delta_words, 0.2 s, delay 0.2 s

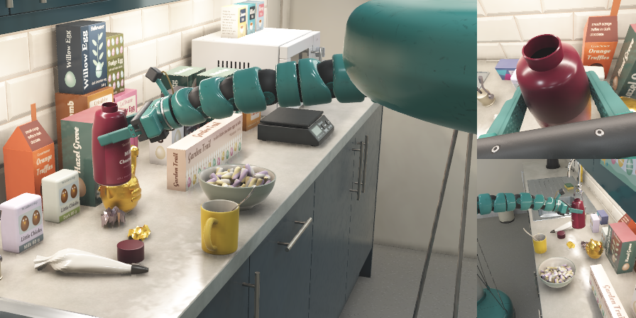R -257 409 1544, -91 37 19, 16 -12 98, 72. Camera 642, 1 29 96, 100 -2 0

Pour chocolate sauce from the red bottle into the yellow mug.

R right 6 up 1 away 1 tipaway 1 ccw 1 close 5
